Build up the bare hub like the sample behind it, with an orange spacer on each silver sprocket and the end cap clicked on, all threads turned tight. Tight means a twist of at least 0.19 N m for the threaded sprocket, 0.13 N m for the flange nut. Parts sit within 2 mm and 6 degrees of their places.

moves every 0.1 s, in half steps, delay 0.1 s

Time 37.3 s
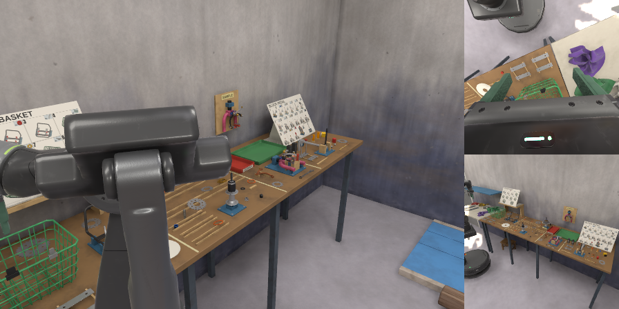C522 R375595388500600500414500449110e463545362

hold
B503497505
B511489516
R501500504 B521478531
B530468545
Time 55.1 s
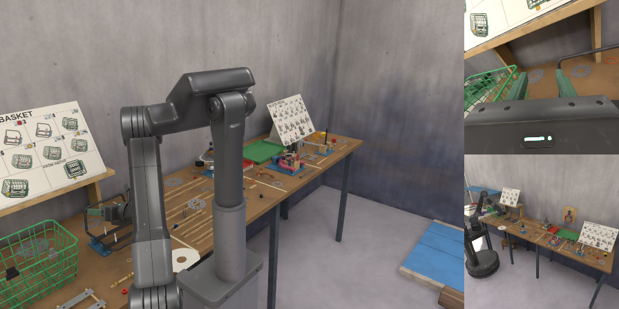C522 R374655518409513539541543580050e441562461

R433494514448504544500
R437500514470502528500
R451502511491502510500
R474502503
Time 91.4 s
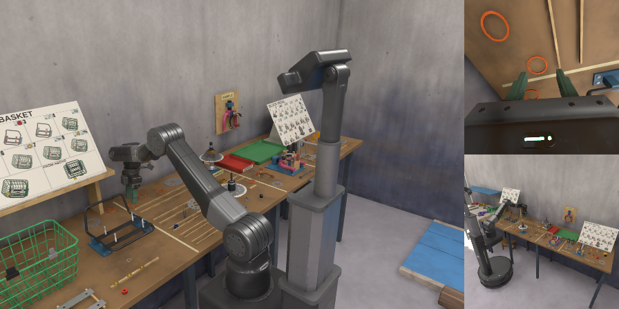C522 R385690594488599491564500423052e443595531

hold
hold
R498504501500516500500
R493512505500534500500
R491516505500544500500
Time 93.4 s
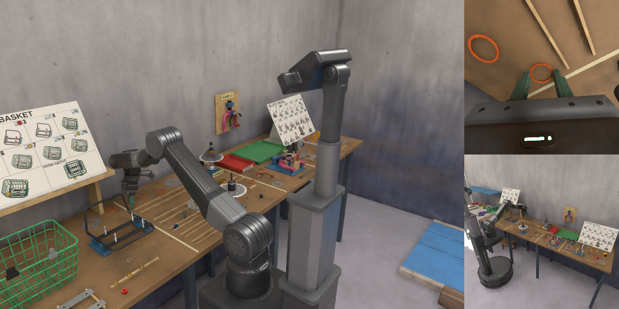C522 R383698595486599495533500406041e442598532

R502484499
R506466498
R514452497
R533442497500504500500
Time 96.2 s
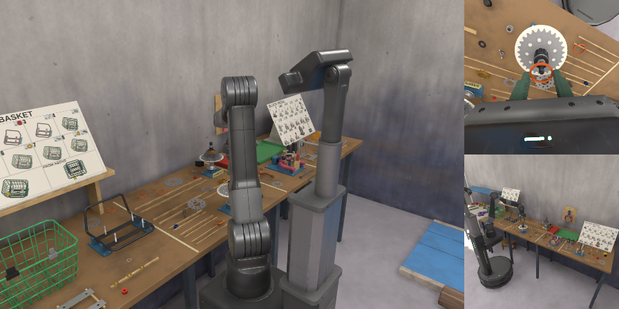C522 R498656587486599503479500402041e505550506

R499542498
R499524498
hold
hold
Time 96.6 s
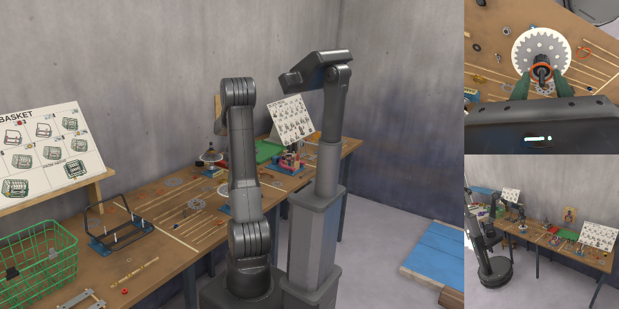C522 R498662587486599503479500402041e504551509

hold
hold
hold
R497500497
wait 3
R499500498
R501504497499500503500
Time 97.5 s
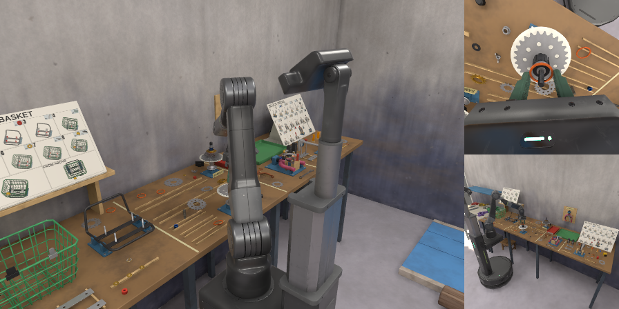C522 R498662587486599503479500402041e504551509

R501508497
R499510498
R499510498
R499508498
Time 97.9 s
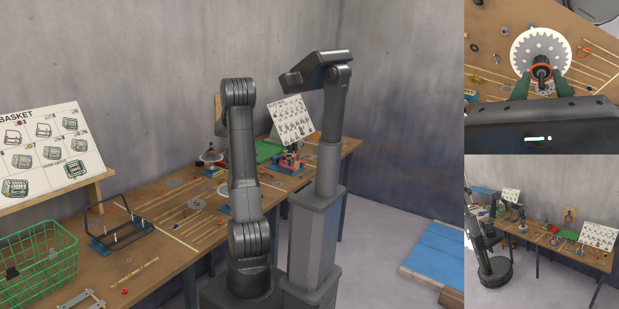C522 R498664587485599502479499402041e504552511

R499508498
R499508498
R501510497
R501510496
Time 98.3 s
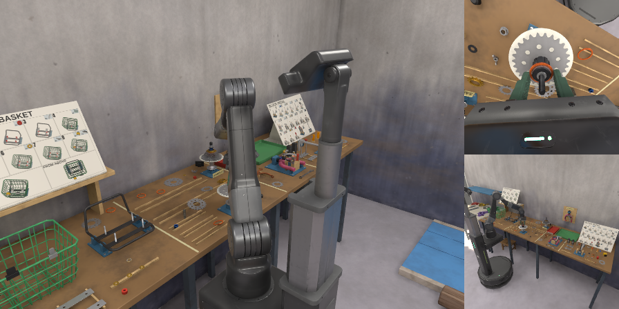C522 R498666587485599503480499402041e504553512

R499510498
R499508498
R499508498
R499508498
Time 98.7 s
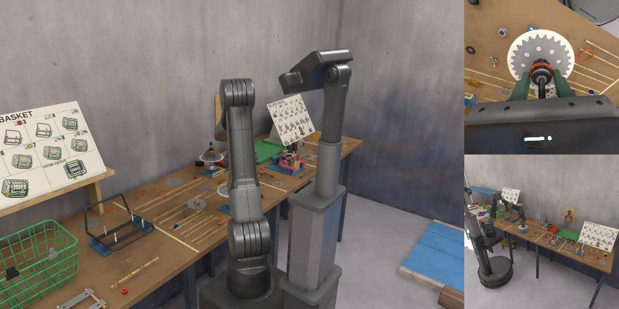C522 R498669587485599502480499402041e504553513

R499510498
R499510498
R499508498
R499508498
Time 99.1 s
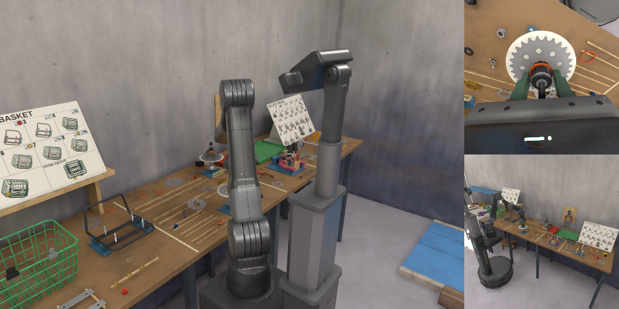C522 R498671587485599502480499402041e504554514

R499510498
R499512498
R499508498
hold
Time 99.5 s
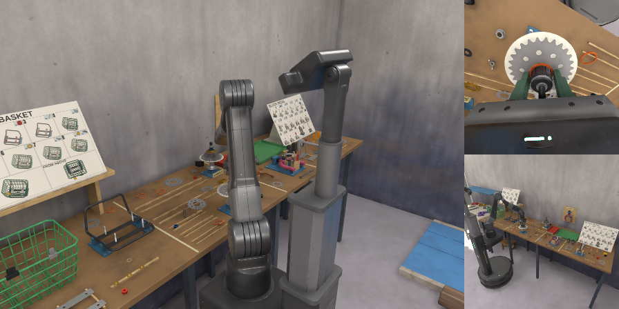C522 R498673587485599503479499402041e503554516

hold
R499500498500500500510
R499500498500500500509
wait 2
R501494496
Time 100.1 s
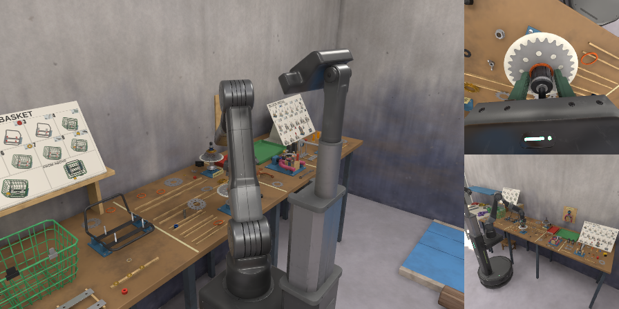C522 R498673587485599502480499402050e503554516

R501470496
R499442498
R499418498
R497406499
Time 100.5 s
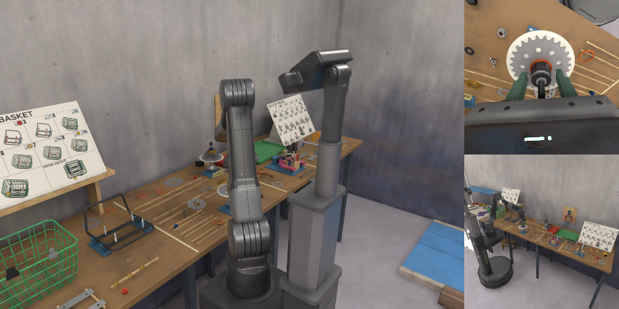C522 R498665587485599502479499402050e504552509

R493406505
R482416515500502500500
R453444540501506502500
R426474565503510501540
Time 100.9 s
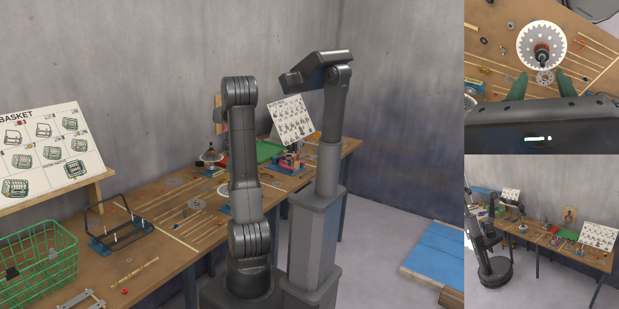C522 R495646590485599503478500402050e504550505

R410504581503512503540
R405522585503514503540
R405532585504518505540
R404538583504520505533
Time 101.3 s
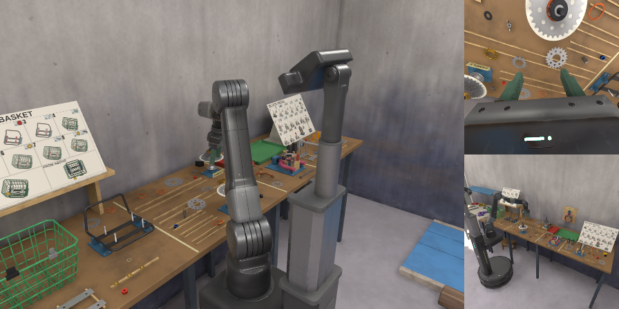C522 R475647608484599506469501405088e495558520

R406542582505522507500
R408546582505522507500
R410548581505522507500
R409552579505520507500
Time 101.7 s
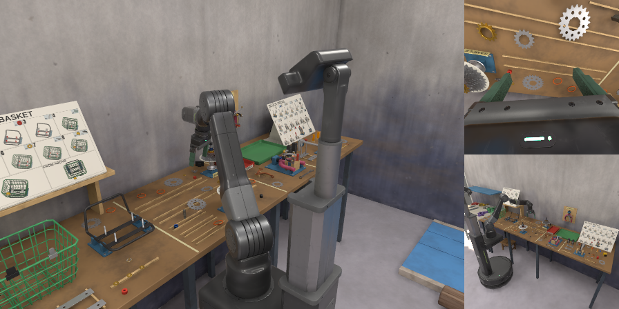C522 R455657626482598511454501411110e483571536

R411556579505520507500
R413560578505520507500
R416564575505518507500
R424570567503516508500
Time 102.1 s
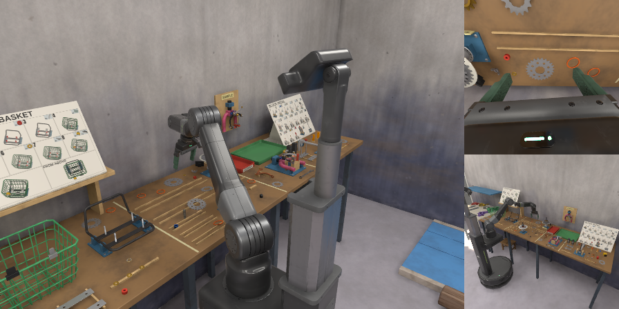C522 R435669644479597516441501419110e471591550

R439570554502512506500
R453568542503508503500
R473562525503504503500
R487552511
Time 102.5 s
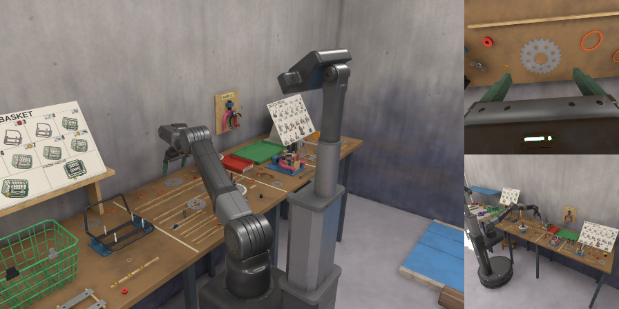C522 R423685655478596518435500424110e464610558

R495526504
hold
hold
R501498497
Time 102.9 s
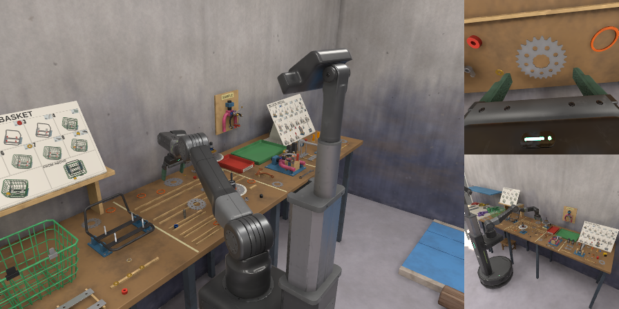C522 R422690656477596519435500424110e464612559

R501502497
R497514499
R496528499500498500500
R496530499
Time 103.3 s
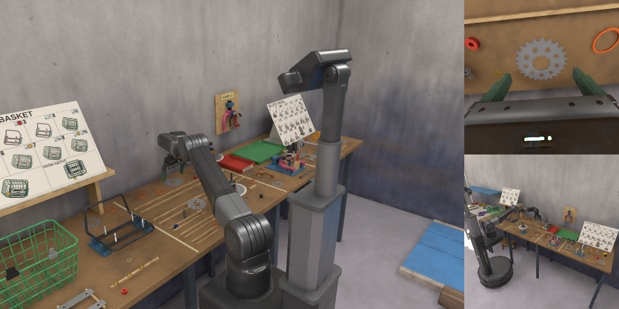C522 R421693656477596519435500424110e463615559

R499524498
R501516496
R501510497
hold
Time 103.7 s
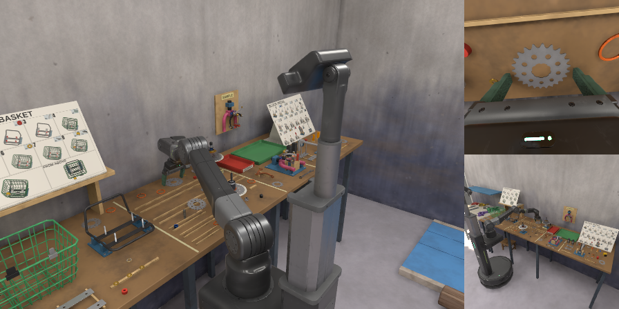C522 R421698656477596519435500424110e463617560

R499500498
R499500498500498500480
hold
hold
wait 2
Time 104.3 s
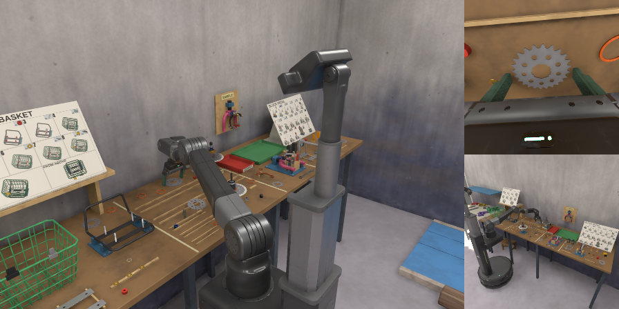C522 R421698656478596519436500423098e463617560

hold
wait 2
R501494496500500500490
R501484496
R504466494
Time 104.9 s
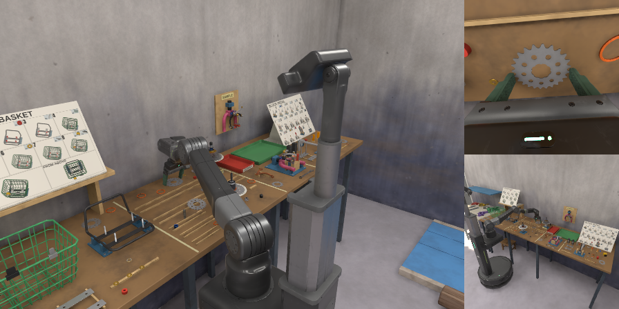C522 R421697656478596519436500423097e463616560

R509448490
R522436477
R536430464500498500500
R554424449500494500500
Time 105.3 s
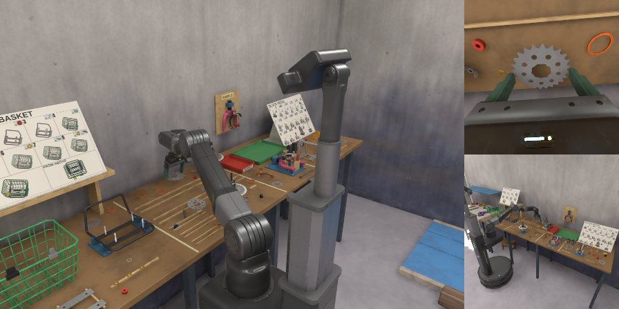C522 R425684652477596519436500423097e466603555

R568422440500494500500
R575424431500492500500
R579430425497492499500
R583436423497492499500
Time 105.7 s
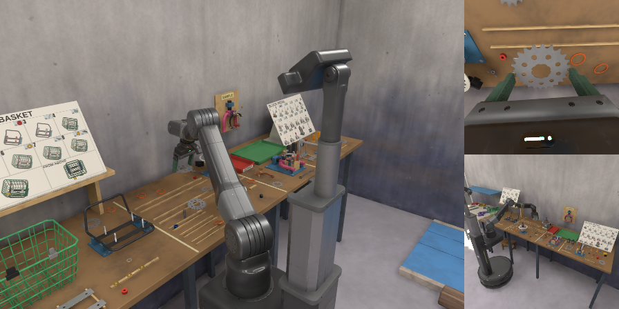C522 R442669638476595518441500419097e478580543

R581438424499490498500
R582442422499490498500
R584444419499490498500
R586446420498490501500
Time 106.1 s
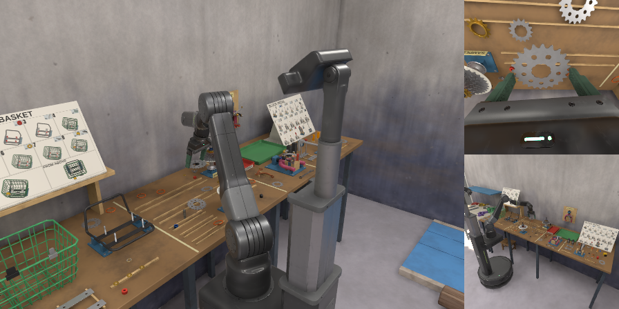C522 R460656621475596516447500415097e490563528

R588448420498490501500
R588452420499490498500
R587456418499492498500
R588466420499492498500
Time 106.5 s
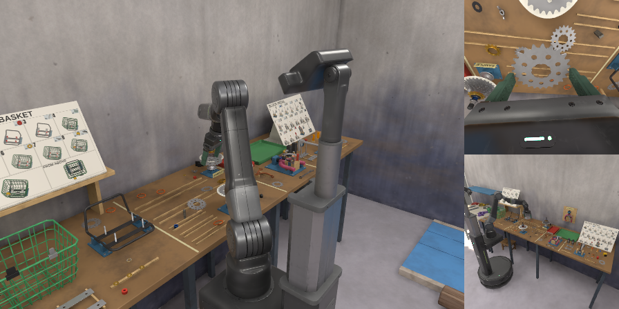C522 R479646604474596514453500412097e501552511

R585476423500492500500
R572496434
R558514447497498499500
R535534468
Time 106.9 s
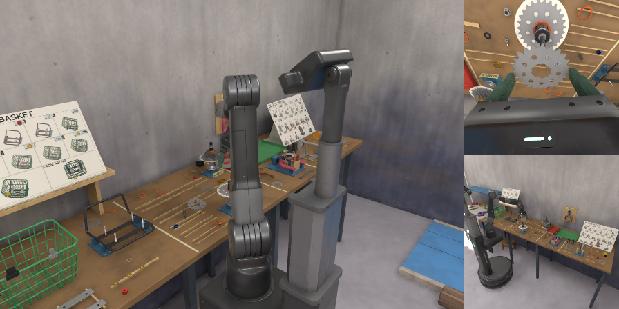C522 R495645590473596513456500410097e508548499

R515546484
R504552494
R501550497
R499548498
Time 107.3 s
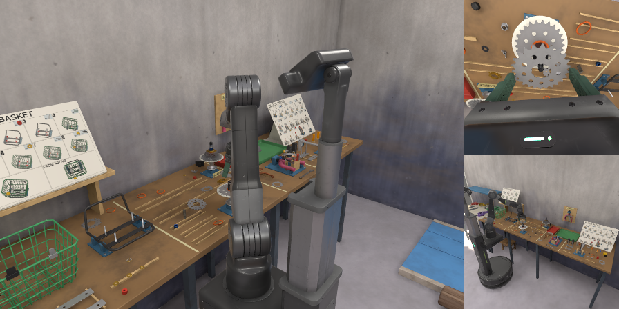C522 R497656588474596512456499410097e507549503

R499542498
R499524498
hold
hold
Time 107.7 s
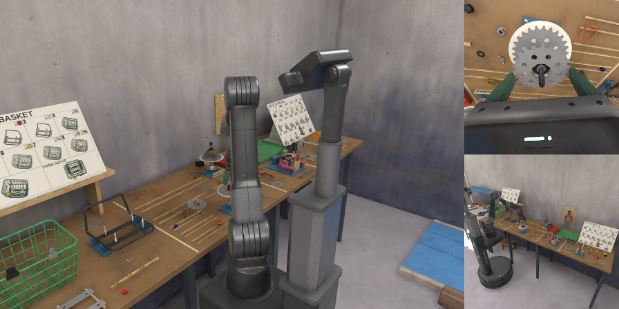C522 R497662588474596512456499410097e507550506

hold
R499500498
R499504498
R499506498502498499500
R499508498
